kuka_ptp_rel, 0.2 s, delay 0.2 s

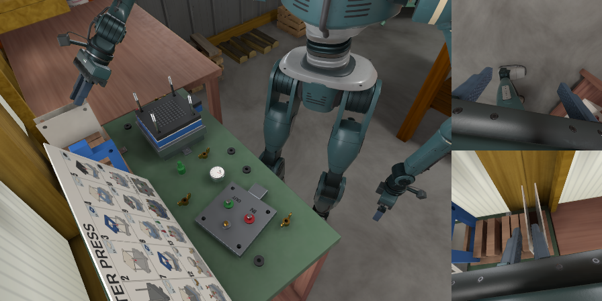R joints 49 90 -64 105 43 -45 -119, 490 -553 1040, 65 -33 -68, -42 -91 4, 18. L joints 6 35 -94 50 -162 15 -24, 97 327 495, -1 -1 -100, 99 -17 -1, 110. Torso joints 487. Camera 853 134 1533, -55 -35 -75, -46 88 -7

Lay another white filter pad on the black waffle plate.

R: PTP_REL {A1 0.18, A2 -0.26, A3 0.20, A4 -0.20, A5 0.42, A6 -0.57, A7 0.13}
